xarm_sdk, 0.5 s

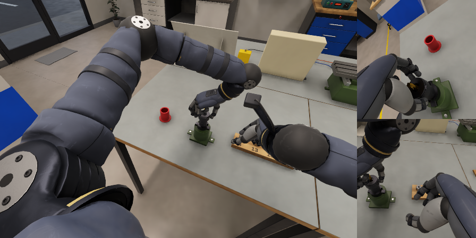R 456 92 1062, 0 50 -86, 100 -8 -5, 19, tips 15 23 124, 15 70 125, 7 43 74, -10 40 66, -21 39 60. L 525 252 1001, 0 1 -100, 42 -91 0, 44, tips 15 -17 124, 24 -76 125, 6 -76 126, -10 -40 66, -22 -39 60. Base. Camera 113 50 1453, 53 43 -73, 62 -78 0
right.set_servo_cartesian([456.1, 92.1, 1062.4, -176.8, -30.0, 83.6])
right.set_gripper_position(164)
right.move_thumb(15.2, 23.2, 124.1)
right.move_index(15.2, 70.3, 125.4)
right.move_middle(6.5, 43.2, 73.8)
right.move_ring(-9.9, 40.0, 65.8)
right.move_little(-21.2, 38.7, 59.9)
left.set_servo_cartesian([525.0, 252.5, 1000.9, -179.8, -0.2, 24.7])
left.set_gripper_position(391)
left.move_thumb(14.6, -17.2, 124.4)
left.move_index(24.2, -76.4, 125.2)
left.move_middle(5.9, -76.2, 125.8)
left.move_ring(-9.8, -40.0, 65.9)
left.move_little(-21.6, -39.1, 59.7)
base.move(0.0, 0.0, 0.0)

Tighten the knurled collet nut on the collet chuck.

right.set_servo_cartesian([456.3, 92.3, 1062.5, -176.8, -30.0, 83.6])
right.set_gripper_position(166)
right.move_thumb(15.3, 23.3, 124.2)
right.move_index(15.2, 70.3, 125.5)
right.move_middle(6.5, 43.3, 73.4)
right.move_ring(-9.9, 40.7, 65.4)
right.move_little(-21.3, 39.2, 59.6)
left.set_servo_cartesian([524.9, 253.0, 1001.3, -179.8, -0.2, 23.1])
left.set_gripper_position(338)
left.move_thumb(15.1, -17.6, 124.3)
left.move_index(23.3, -68.2, 125.2)
left.move_middle(5.8, -73.1, 125.0)
left.move_ring(-9.8, -40.4, 65.2)
left.move_little(-21.4, -39.1, 59.7)
base.move(-0.1, 0.0, 0.0)
